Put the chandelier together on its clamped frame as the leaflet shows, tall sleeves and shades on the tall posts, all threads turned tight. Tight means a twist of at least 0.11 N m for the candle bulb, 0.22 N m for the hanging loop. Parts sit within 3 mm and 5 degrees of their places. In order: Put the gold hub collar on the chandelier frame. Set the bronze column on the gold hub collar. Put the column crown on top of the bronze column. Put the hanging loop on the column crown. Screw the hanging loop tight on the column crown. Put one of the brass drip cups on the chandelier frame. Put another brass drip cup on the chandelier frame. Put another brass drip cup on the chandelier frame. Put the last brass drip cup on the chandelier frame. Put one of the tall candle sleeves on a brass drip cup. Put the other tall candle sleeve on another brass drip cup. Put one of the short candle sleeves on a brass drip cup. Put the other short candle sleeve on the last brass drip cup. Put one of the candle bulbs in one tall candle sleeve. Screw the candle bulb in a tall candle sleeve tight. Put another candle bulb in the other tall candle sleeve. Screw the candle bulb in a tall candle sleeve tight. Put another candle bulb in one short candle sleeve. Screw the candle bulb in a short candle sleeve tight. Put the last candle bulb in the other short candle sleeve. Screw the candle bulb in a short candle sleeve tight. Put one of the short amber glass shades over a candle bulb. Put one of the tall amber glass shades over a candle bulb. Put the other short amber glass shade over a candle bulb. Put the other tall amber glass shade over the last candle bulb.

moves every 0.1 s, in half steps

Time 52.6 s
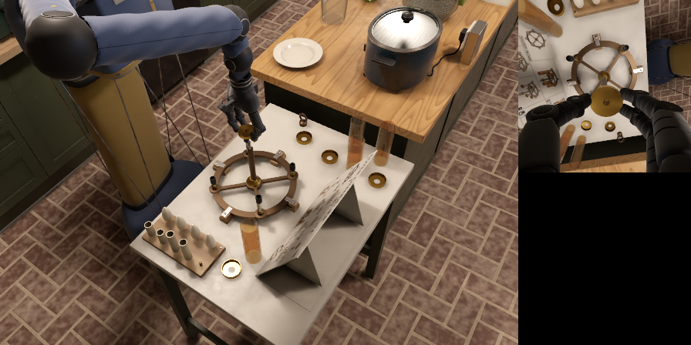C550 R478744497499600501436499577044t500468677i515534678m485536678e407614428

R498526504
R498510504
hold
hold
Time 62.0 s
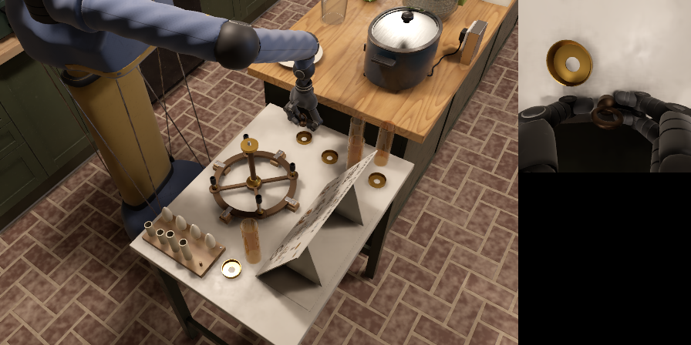C550 R526813571500600500427500569029t500472659i515524660m485524660e477666495

Ri500495500m500495500
Rt500503499i500495500m500495500
Rt500504499i500495500m500495500
Rt500504500i500495500m500495500
Rt500500499i500499500m500499500
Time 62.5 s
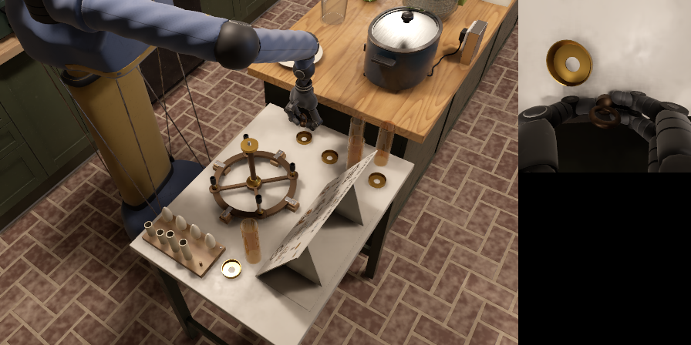C550 R526813571500600500427500569021t500476659i515519660m485519661e477666495

Rt500503498i500497498m500497498
Rt500507496i500495497m500495497
Rt500508496i500494497m500494497
Rt500509497i500493497m500493497
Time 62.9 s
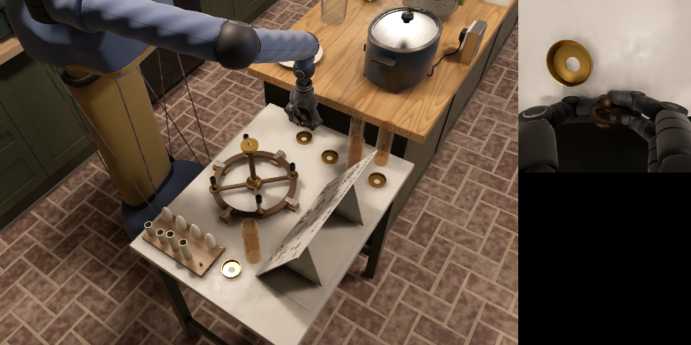C550 R526813571500600500427500569019t500477657i515519660m485519660e477666495

R498492504
R498474504
R498450500500496498500i500492497m500492497
R489422485500468500500e497430480
